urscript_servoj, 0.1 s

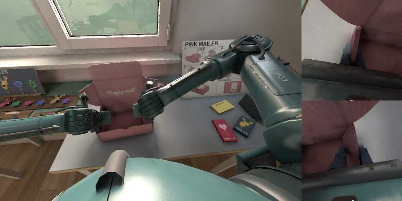R joints 99 28 -112 128 51 -82 110, 422 -81 43, 57 -3 -82, -5 -100 0, 36. L joints 81 41 -99 129 37 -82 91, 442 116 27, 61 -3 -79, -5 -100 0, 9. Torso joints 281. Base. Head -15 45. Camera 107 -21 431, 69 -18 -71, -26 -97 0
servoj([1.7194, 0.4874, -1.9482, 2.2333, 0.8897, -1.4279, 1.9265]) # right
rq_move(173) # right
servoj([1.4083, 0.7192, -1.7234, 2.2521, 0.6498, -1.4397, 1.5946]) # left
rq_move(234) # left
set_torso([0.281])
set_base([0.000, 0.000, 0.0000])
set_head([-0.2609, 0.7834])

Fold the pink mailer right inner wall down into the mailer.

servoj([1.7091, 0.5031, -1.9573, 2.2304, 0.8788, -1.4138, 1.9165]) # right
rq_move(195) # right
servoj([1.3995, 0.7179, -1.7340, 2.2523, 0.6166, -1.4397, 1.6069]) # left
rq_move(240) # left
